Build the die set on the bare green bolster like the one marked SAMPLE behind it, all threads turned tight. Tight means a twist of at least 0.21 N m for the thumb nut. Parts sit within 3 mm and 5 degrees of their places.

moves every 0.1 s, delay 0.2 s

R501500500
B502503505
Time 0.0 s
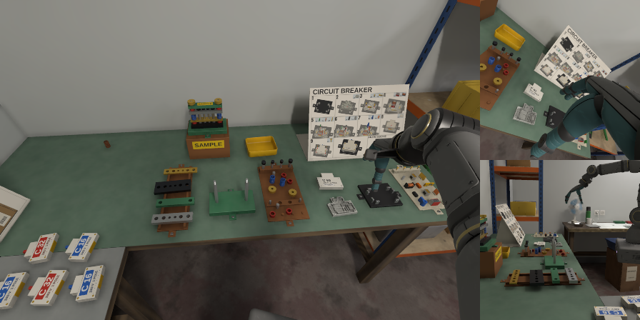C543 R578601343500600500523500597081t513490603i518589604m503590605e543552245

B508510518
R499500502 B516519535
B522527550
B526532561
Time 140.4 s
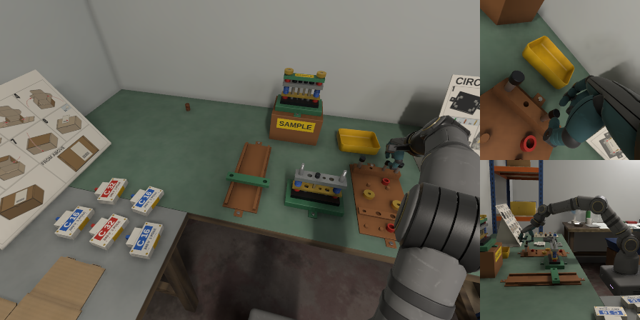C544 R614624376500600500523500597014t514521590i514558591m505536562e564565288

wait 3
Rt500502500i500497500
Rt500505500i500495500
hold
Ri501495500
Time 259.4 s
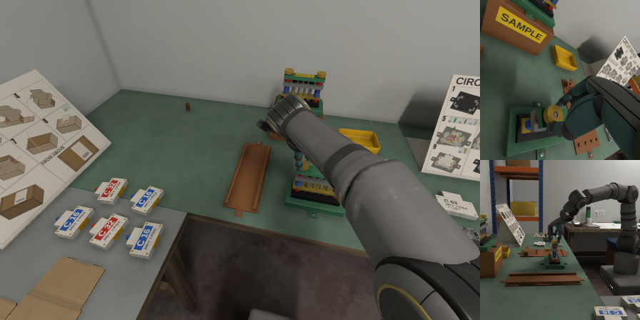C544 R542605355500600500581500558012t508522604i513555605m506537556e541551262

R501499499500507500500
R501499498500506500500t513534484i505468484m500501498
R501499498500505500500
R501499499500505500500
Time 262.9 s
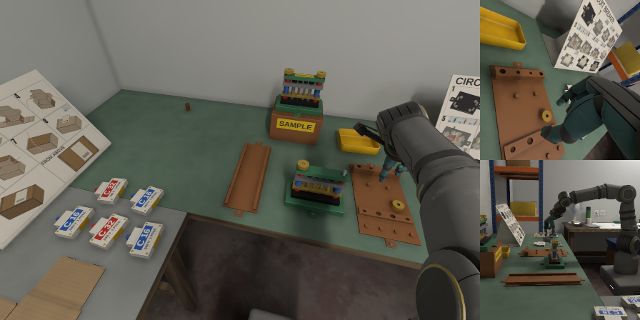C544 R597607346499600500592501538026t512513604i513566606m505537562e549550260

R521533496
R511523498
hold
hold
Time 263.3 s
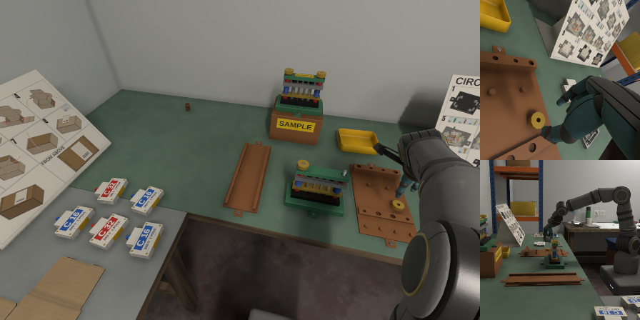C544 R610620344499600499593501537026t512513604i513566606m505537562e549552266

hold
hold
R500505501
R500511501
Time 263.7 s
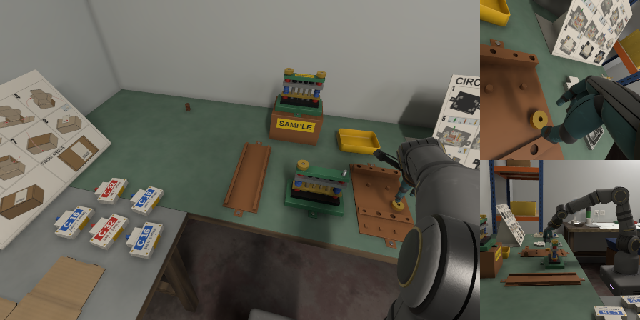C544 R611623344500600500593501537026t512513604i513566606m505537562e549552267

R500519501
R500523501501501499500
R500521501
R500517500
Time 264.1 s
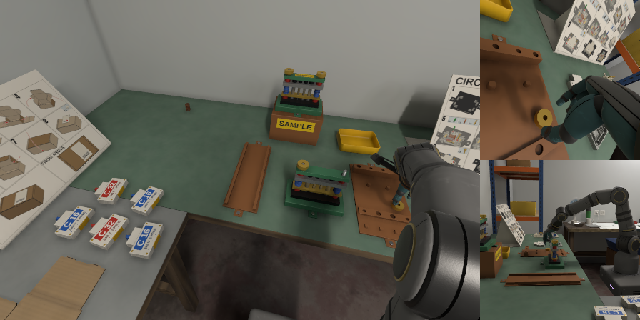C544 R610627344500600500593500537026t512513604i513566606m505537562e549552269

R500510500500500500500
hold
hold
hold
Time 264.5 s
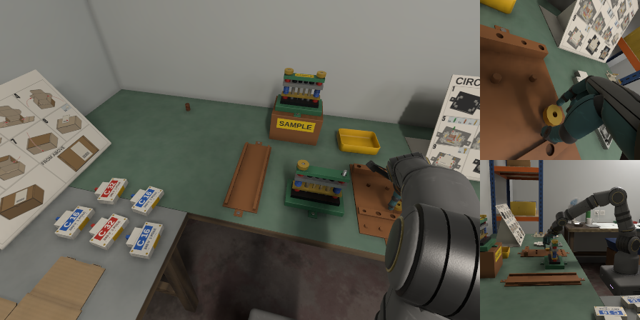C544 R610632344500600500593499536026t512513604i513566606m505537562e548553271

hold
Rt500505501i500495500
hold
Ri500495500
Rt500505500i500494500
Rt500506500i500494500
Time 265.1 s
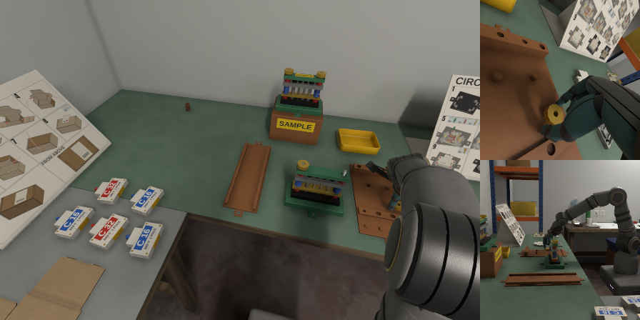C544 R610633344500600500593500536021t512516605i513563606m505537562e548553272

Ri500494500
Rt500502499i500497499
Rt501506498i501493498m500500499
Rt501510497i501490497m500500497
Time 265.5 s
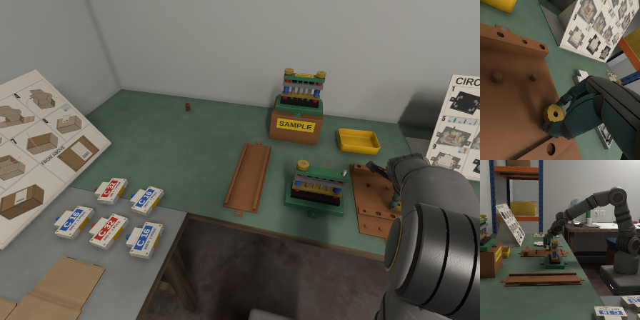C544 R610632344500600500593500536015t512520605i513558606m505537562e548553272

Ri501491498
Rm500500497
Rm500500497
hold
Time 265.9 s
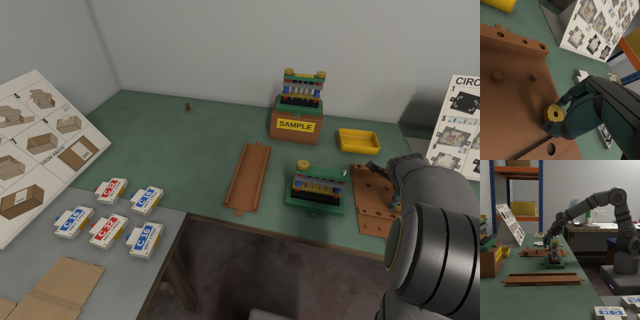C544 R610633344500600500593500536014t512520604i513557605m505537560e548553272

hold
R500494501500498500500m500500497
R498488501500495500500
R495484501500489500500
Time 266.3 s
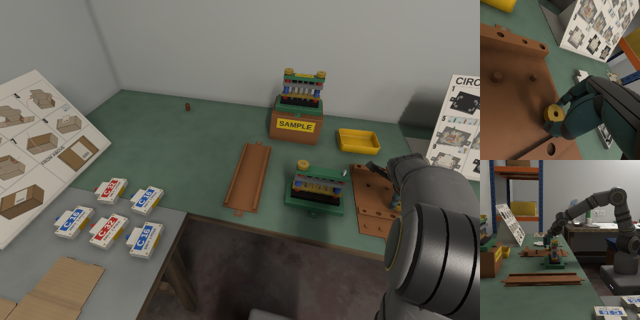C544 R610633344500600500593500536014t512521604i513557605m505537557e548553272

R492483501500484500500m501500498
R489484501500480500500
R488484502500478500500
R487485502500477500500m500501499
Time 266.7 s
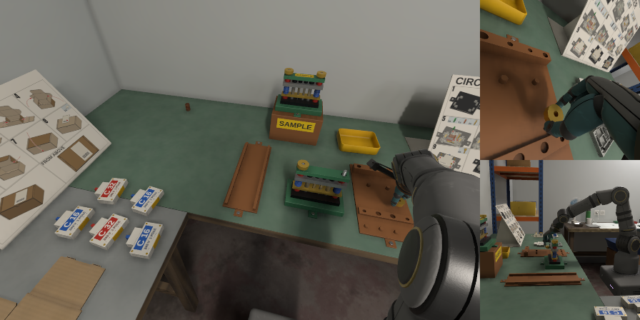C544 R608628344500600500588500548014t512521604i513557605m505537554e549552267

R487486501500476500500
R487486502500476500500
R488487502500476501500
R487487502500476501500
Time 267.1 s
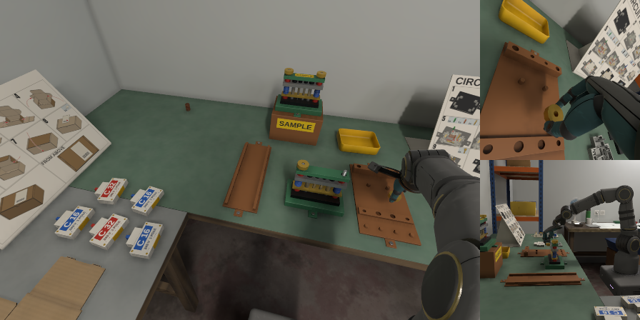C544 R604623345500600500571499570014t512521604i513557605m506538553e550550261

R487487502500476500500
R487488502500476500500
R487488502500476500500
R488489502500476500500
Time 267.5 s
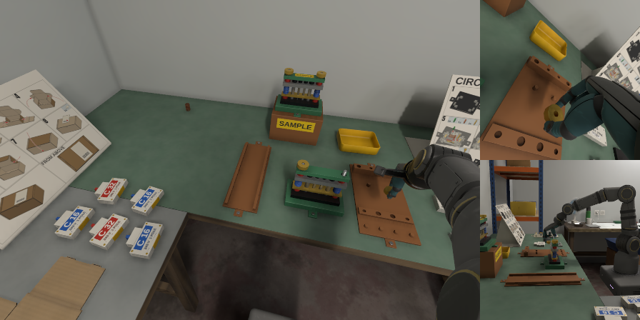C544 R599618346500600500549500587014t512521604i513557605m506538553e551550256

R487489502500476500500
R487489502500476500500
R487489502500476500500
R488490502500476500500
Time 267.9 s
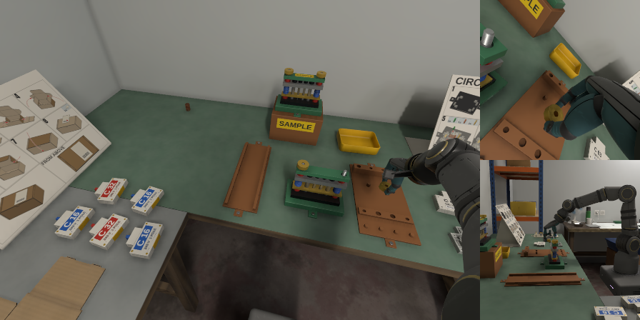C544 R595614346500600500523500597014t512521604i513557605m506538553e551550255

R488490502500476500500
R487490502500476500500
R487489502500476500500
R487490502500476500500
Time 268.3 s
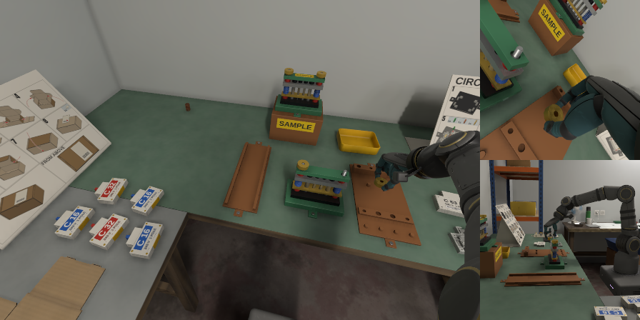C544 R590611347500600500495500600014t512521604i513557605m506538553e551550257

R487490502500476501500
R487490502500476501500
R487490502500476501500
R488491502500477500500
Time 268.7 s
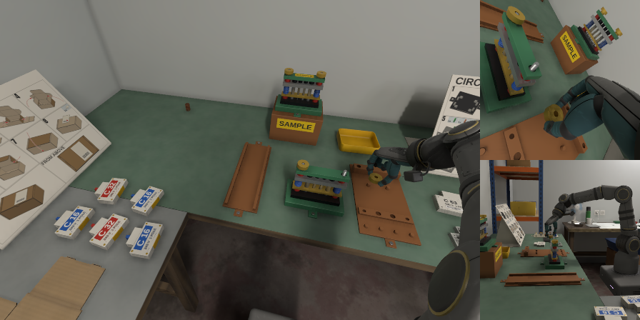C544 R586608347500600500467500594014t512521604i513557605m506538553e552550260

R488491502500477500500
R487491502500477500500
R487491502500476500500e499505519
R487491502500476500500
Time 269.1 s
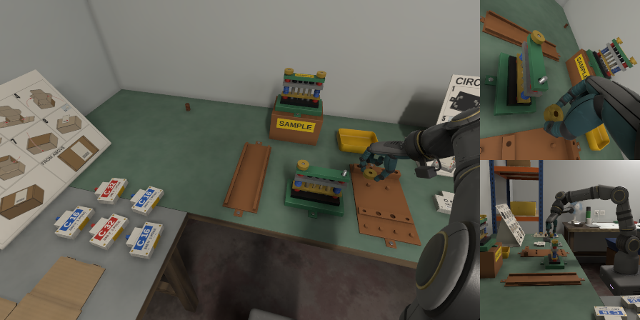C544 R581604348500600500442500582014t512521604i513557605m506538553e552552265

R487492502500476500500
R487492501500477501500
R487492501500477501500
R488492502500476500500
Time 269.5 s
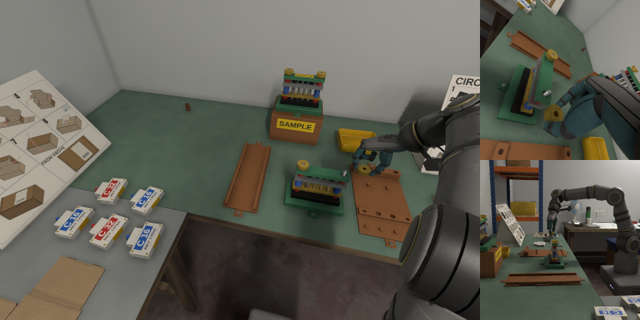C544 R576602348500600500422500562014t512521604i513557605m506538553e552553271

R487493502500476500500
R488494502499476500500
R488495502499477501500
R489496502500480500500
